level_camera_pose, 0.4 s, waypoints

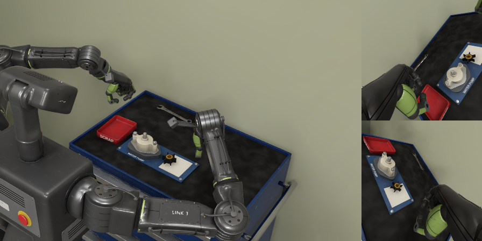R 114 1014 1217, 0 100 -1, 3 1 100, 8, tips 17 29 105, 18 60 106, 7 43 73, -10 40 65, -21 39 59. L -153 975 1419, -1 100 -1, -83 -1 -56, 9, tips 17 -29 106, 18 -62 107, 6 -44 74, -10 -40 66, -21 -39 59. Base. Camera 2111, 3 59 81, 100 -6 0
R529753554500600499503501600008t500500500i500500500m500500500r500500500l500500500 L462744605499600499417499444009t500500500i500500500m500500500r500500500l500500500 B500500500

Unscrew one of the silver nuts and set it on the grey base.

R529754554500600499503501600009t500501500i499504502m500500501r500500501l500500501 L474760597500600500411500454009t501499500i500498500m500500501r500499500l499500500
